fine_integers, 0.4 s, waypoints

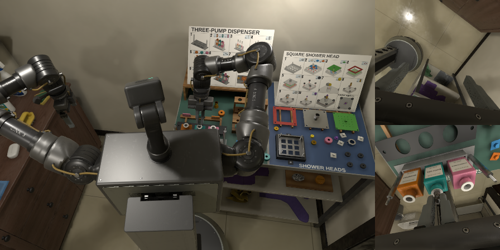R 421 -125 1022, -37 7 -93, -18 -98 -1, 11. L 380 420 1166, 0 0 -100, 99 16 0, 110. Base. Camera -353 -112 2057, 59 4 -81, -1 -100 -6
42098,-12452,102232,-30310,2683,5909,1150,38009,42018,116633,20410,23881,29,11000,0,0,0

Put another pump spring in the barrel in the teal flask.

42362,-12465,102118,-30318,2675,5903,874,38012,42009,116636,20410,23881,30,11000,-7,0,2
